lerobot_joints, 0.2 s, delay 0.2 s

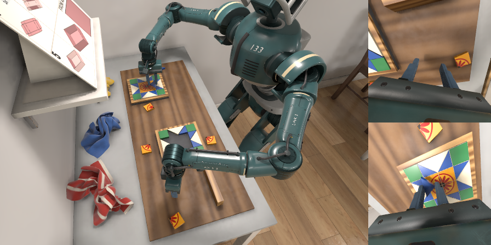R joints 76 63 -84 109 -98 86 -26, 427 -296 77, 0 -1 -100, 95 -31 0, 27. L joints 78 44 -84 78 82 -86 2, 542 279 69, 0 0 -100, 53 85 0, 53. Torso joints 330. Base. Camera 652 602 842, -26 -58 -77, -91 42 -1
{"right_j1.pos": 76.1, "right_j2.pos": 62.9, "right_j3.pos": -84.1, "right_j4.pos": 109.0, "right_j5.pos": -98.4, "right_j6.pos": 86.2, "right_j7.pos": -26.2, "right_grip.pos": 24, "left_j1.pos": 78.4, "left_j2.pos": 44.0, "left_j3.pos": -84.0, "left_j4.pos": 78.1, "left_j5.pos": 82.3, "left_j6.pos": -86.1, "left_j7.pos": 1.6, "left_grip.pos": 48, "t1.pos": 330.1, "forward.pos": 0.0, "left.pos": 0.0, "turn_left.pos": 0.0}

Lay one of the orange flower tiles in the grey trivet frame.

{"right_j1.pos": 78.3, "right_j2.pos": 48.0, "right_j3.pos": -86.7, "right_j4.pos": 107.6, "right_j5.pos": -99.4, "right_j6.pos": 87.3, "right_j7.pos": -28.4, "right_grip.pos": 16, "left_j1.pos": 79.0, "left_j2.pos": 43.6, "left_j3.pos": -84.1, "left_j4.pos": 63.9, "left_j5.pos": 83.6, "left_j6.pos": -85.0, "left_j7.pos": -44.3, "left_grip.pos": 48, "t1.pos": 331.7, "forward.pos": -0.1, "left.pos": -0.1, "turn_left.pos": 0.0}
